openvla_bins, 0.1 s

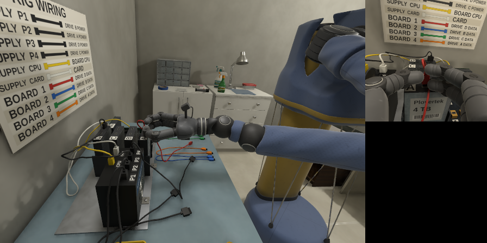R -129 18 554, -100 0 6, 5 -45 89, 3, tips 0 -16 159, 15 6 162, -15 14 161. Base. Camera 1231, 7 -91 -41

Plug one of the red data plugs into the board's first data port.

129 129 128 128 128 128 0 128 128 128 128 128 128 128 128 128 128 128 128
